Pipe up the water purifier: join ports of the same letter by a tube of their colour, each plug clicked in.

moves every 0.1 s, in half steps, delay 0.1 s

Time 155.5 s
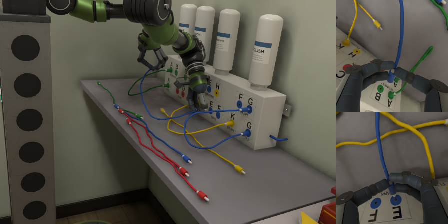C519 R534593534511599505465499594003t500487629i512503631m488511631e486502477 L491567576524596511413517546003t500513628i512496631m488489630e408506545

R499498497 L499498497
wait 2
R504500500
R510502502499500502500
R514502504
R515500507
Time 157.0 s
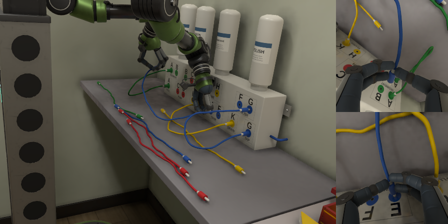C519 R539594536510599505465499594003t500487629i512503631m488511631e490499483 L491567576524596511413517546003t500513628i512496631m488489630e408506545

R525494512t500508495i500493495m500493496
R527494513t500510495i500492495m500491496
R525494514503496499500t500511493i500491494m500490495
R520496509501492498500t500512493m500489494
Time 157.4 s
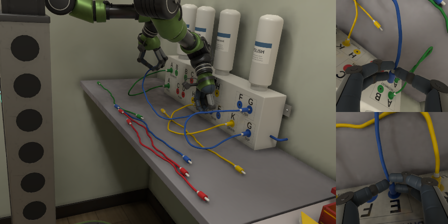C519 R541594537510599504465500594003t500487628i512503631m488512631e492497485 L491566576525596511413517546003t500513628i512496631m488489630e408506545

Rt500512492i500490493
R516496508
R509498504503502499500
R499498497503506499500
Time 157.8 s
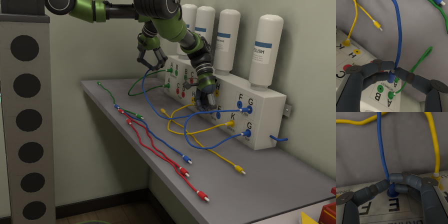C519 R541594537510599504462500593003t500488628i512503630m488511631e492497485 L491566576525596511413517546003t500513628i512496631m488489630e408506545

R495498496
R492498494500504500500
hold
hold
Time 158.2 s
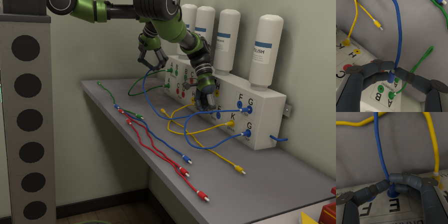C519 R541594537511599505465499594002t500488628i512503630m488511631e491498484 L492567576524596511413517546003t500513628i512496631m488489630e408506545

R494498495t500508496i500493496m500492496
Rt500509495i500492495m500491495
Rt500510494i500491495
Rt500512493i500490494m500489494
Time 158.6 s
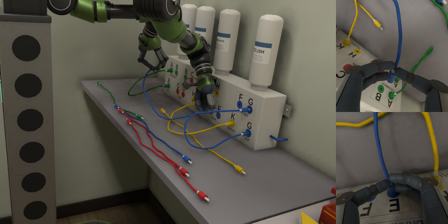C519 R541594537511599505465499594002t500488628i512503630m488511631e491498484 L491567576524596511413517546003t500513628i512496631m488489630e408506545

Rt500510494i500492495m500491495
Rt500502498i500502498m500498497
R496494494t500493501i500514500m500507499
R494490493t500490502i500517500m500510500
R491482491t500489502i500516500m500510500 L500498496
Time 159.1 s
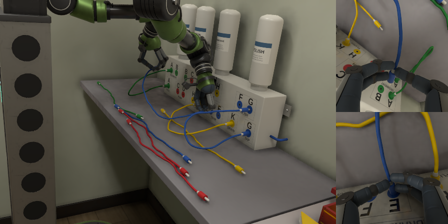C519 R541594537511599505465499594006t500487627i512507630m488512630e491499483 L491567576524596511413517546003t500513628i512496631m488489630e408506545

R486474487502502501500t500494501i500509500m500506500 L506500492498502499500
R479468475504506502500i500503500m500502500 L518500480496506498500
R469464457507512503500 L534502465496512498500
R458466434511520505500 L551504447496520498500
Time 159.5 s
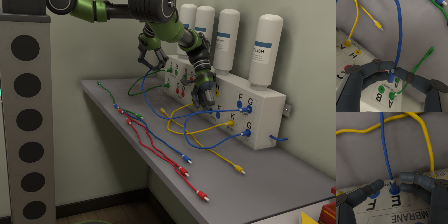C519 R539590535511599505466498594027t500478629i512521630m488521630e488501479 L492567575525596510413518546003t500513628i512496631m488489630e409506545

R449470415513526506500 L569504426495526497500
R443476399515530505500 L582506412494530499500
R441480394517534506500 L592506406495532502500
R440482391520534505500 L595508403497534505500
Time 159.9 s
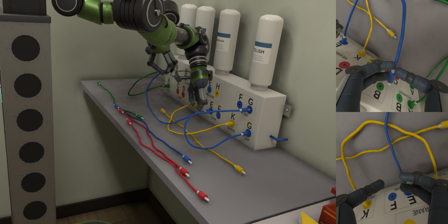C519 R531585523509599511479491597027t500478629i512521630m488521631e480506462 L503568564527596504420520557003t500513628i512496631m488489630e416507548

R440482391520534505500 L595508403498534508500t500494497i500506497m500506498
R442482396518532504500 L592508406503532512500t500492496i500507496m500507497
R445484404516530503500 L586510414509528515500t500491495i500507495m500508496
R453486421513526501500 L574514426512524517500t500489493i500508494m500509495
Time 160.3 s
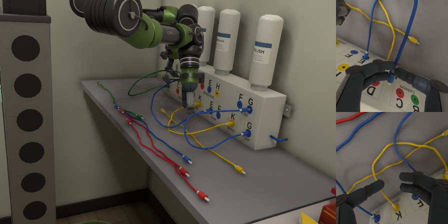C519 R522582505509598520498480598027t500478629i512521630m488521631e467506443 L519570549522597499431516571003t500513628i512497631m488489631e433506546

R463490437511520501500 L559518444513520515500t500491495i500508495m500508496
R474492457507514499500 L542518462512514512500t500490494m500509495
R484496477504508500500 L524518480509508509500t500494497i500506497m500506497
R492498490 L512512492t500495498i500504498m500505498
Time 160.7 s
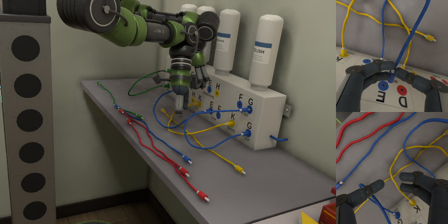C519 R516580493511596526511473596027t500478629i512521630m488521631e457504432 L530573538513599504440505580002t500512628i512497630m488489631e450502541

hold
L500502500
Li500505497m500505497
hold
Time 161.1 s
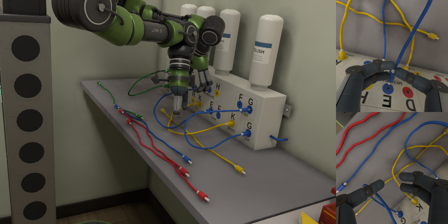C519 R515580492512596526513472595027t500478629i512521630m488521631e456503431 L532574538511599506441502581003t500513629i512497631m488489631e454501540

hold
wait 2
R497500503 L497500503
hold
hold
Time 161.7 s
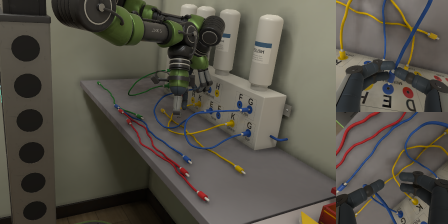C519 R515580492512596526513472595027t500478629i512521630m488521631e456503431 L532574538511599506441502581003t500513629i512497631m488489631e454501540

hold
L497498501502500501500
hold
hold
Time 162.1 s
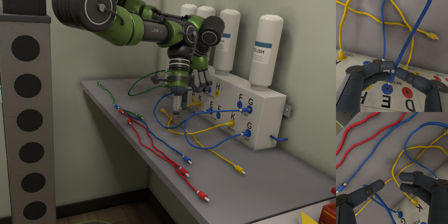C519 R515580492512596526513472595027t500478629i512521630m488521631e456503431 L532574538511599506441502581003t500513629i512497631m488489631e454501540

L507500503
L514500509
L517498510501498498500
L517498510
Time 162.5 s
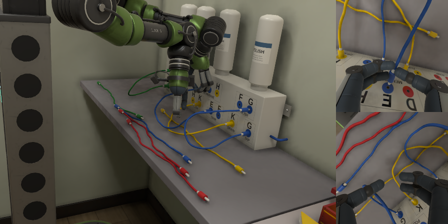C519 R515580492512596526513472595027t500478629i512521630m488521631e456503431 L533574538511599507441501581003t500513629i512497631m488489631e455500540

L514502509
L512504508
L510504507
L510502507
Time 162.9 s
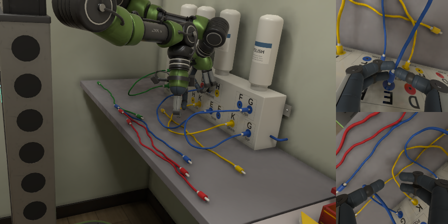C519 R515580492512596526513472595027t500478629i512521630m488521631e456503431 L536575540511599507440501580003t500513629i512497631m488489631e458499540

L512500508
L515498509
L523496513t500493497i500506497m500506497
L526494514t500492495i500507496m500507496
